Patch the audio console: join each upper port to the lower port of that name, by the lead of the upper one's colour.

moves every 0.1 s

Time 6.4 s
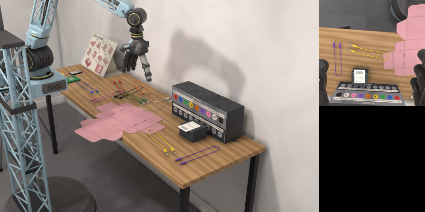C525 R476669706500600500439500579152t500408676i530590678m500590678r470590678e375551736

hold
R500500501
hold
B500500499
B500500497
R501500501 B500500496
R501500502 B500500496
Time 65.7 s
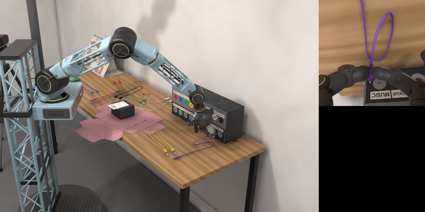C525 R571763712530594516457499590004t500484658i530595677m500511661r470595676e461626685

R504510506501483499500e504522481
R505508506501485500500
R503507503501489500500
R502504503501492499500
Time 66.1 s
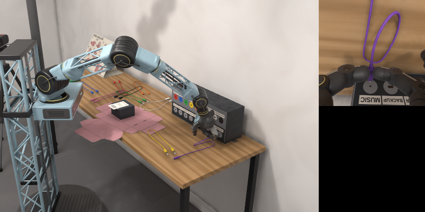C525 R573767714527594522440498580004t500484658i530595677m500511661r470595676e463634679

R501502502t500509495m500484490
R501500500500498500500t500508495i500499500m500486491r500499501
R500500500t500505497m500491494r500498501
Rr500499501
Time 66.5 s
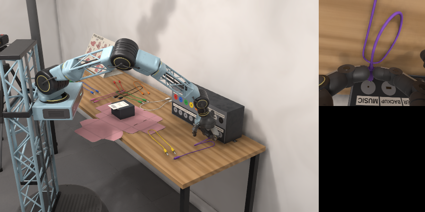C525 R573768715526594524435498576004t500484658i530594677m500511661r470594677e463636678

hold
hold
R504500502499500501500t500506496i500501499m500490493r500501499
R508500505498500502500t500507495m500487492
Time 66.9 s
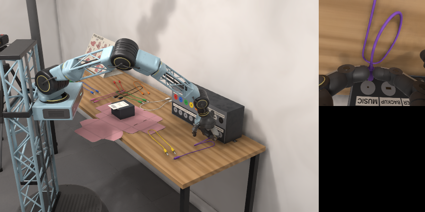C525 R573768715525594524435498576004t500484658i530594677m500511661r470594677e463636678

R512500508498499503500t500508495
R514500509497499503500
R513500507
R510502507498500501500
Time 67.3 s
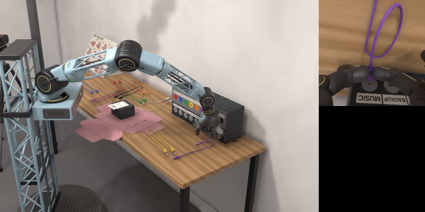C525 R578768719521595521434498575004t500484658i530594676m500511661r470595676e468640684

R507503505
R505503505
R505502504
R504501502
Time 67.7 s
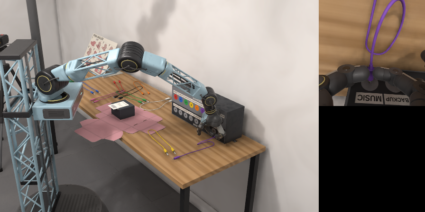C525 R581769720521596520434498575004t500484658i530594676m500511661r470595676e470642687

R503500502
R503499503
R503498503t500510494m500485491
R503499503t500511493m500482489
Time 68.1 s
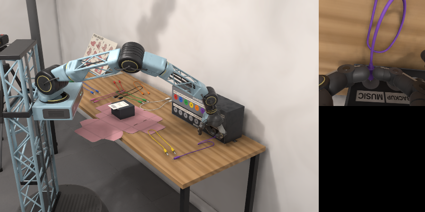C525 R582769721521596520434498575004t500484658i530594676m500511661r470595676e470643688

R502500502t500513492m500480487
R501501501t500511493i500499501m500482489r500499501
R501502501t500513492i500500501m500480487
Rt500514490m500478485
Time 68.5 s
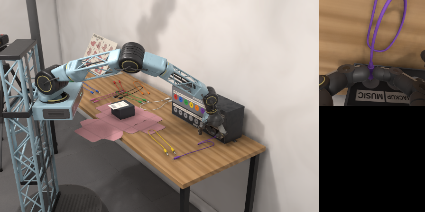C525 R582769721521596520434498575004t500484658i530594676m500511660r470595676e470643688

Rt500516489m500476483
R501500502t500517489m500474482
hold
hold
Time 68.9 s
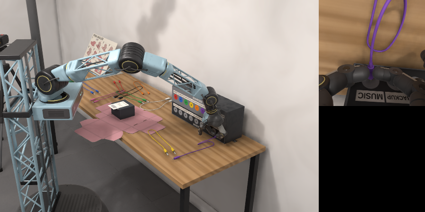C525 R582769721521596520434498575004t500484659i530595677m500511660r470595676e470643688

R500500501t500515490m500477485
R499500500t500514490m500479486
R496500497t500514491m500480487
R493500495t500513491m500481488
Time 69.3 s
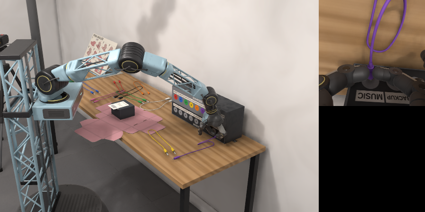C525 R582769721521596520434499575004t500484659i530595677m500511660r470594677e470643687

R489498492t500512492m500483490
R486496490t500508494i500499500m500488493r500499500
R484495488t500506496m500492496
R483495488
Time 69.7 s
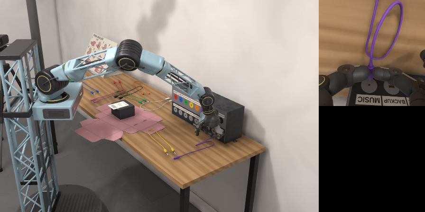C525 R576768717521596520434499575004t500484659i530593677m500511661r470593677e467638684

R487496491r500501500
R492496494
R496499498
hold
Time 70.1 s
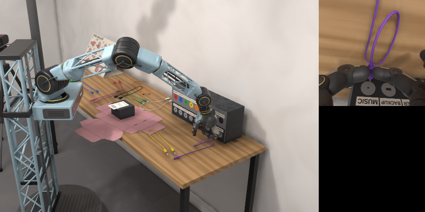C525 R573767714521596520434499575004t500484658i530593677m500511661r470594677e464635681

hold
hold
R497499498
R494497495
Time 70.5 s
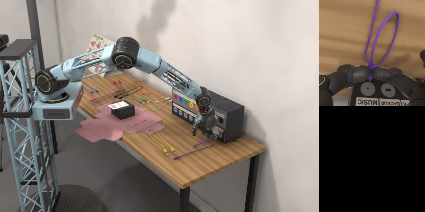C525 R572767714521596520434498575004t500484658i530593677m500511661r470594677e464635681

R489495492
R486493489
R481492486
R477492483
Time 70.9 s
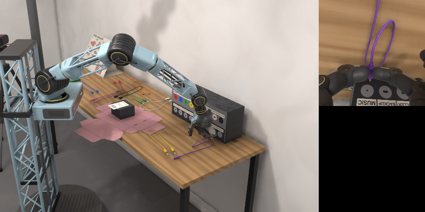C525 R567764710521596520434499575004t500484658i530593677m500511661r470594677e460630678

R473493480501500501500
R470496479501500502500
R468499477i500501499m500491495r500500499
R467501477501500502500m500492495
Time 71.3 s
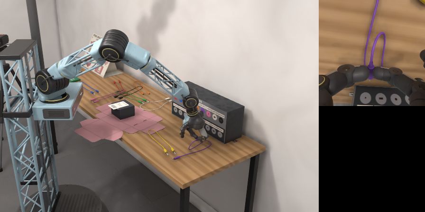C525 R555762701520596521434497576004t500484658i530593677m500511661r470594677e452624670

R470501478
R475501481501499502500r500501500
R481502487
R488501491500500502500
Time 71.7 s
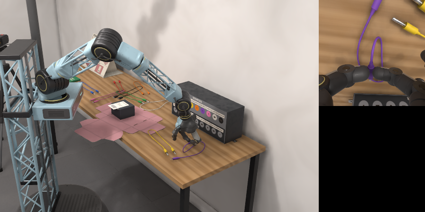C525 R543763693518596522434495575004t500484658i530594676m500511661r470595676e445621664

R494501495
hold
hold
hold
R497502503
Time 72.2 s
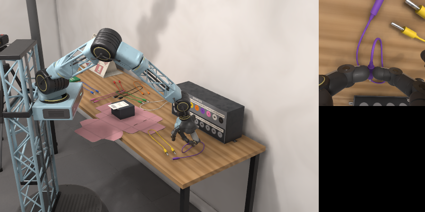C525 R543763692517596522434495575004t500484658i530594676m500511661r470595676e444621663

R494505507
R489510513
R486513517
R484515519
